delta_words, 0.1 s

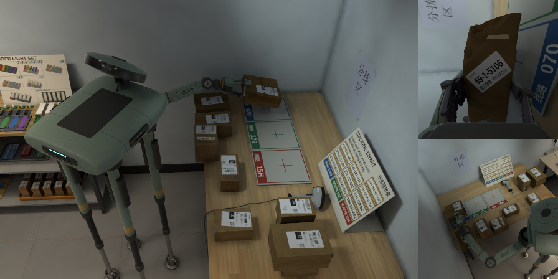R 219 1278 1787, 97 22 5, -22 98 -2, 77. Base. Camera 1438, 0 69 73, 100 1 0

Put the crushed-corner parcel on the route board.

R right 42 down 4 away 1 tipaway 0 close 9 B500500500
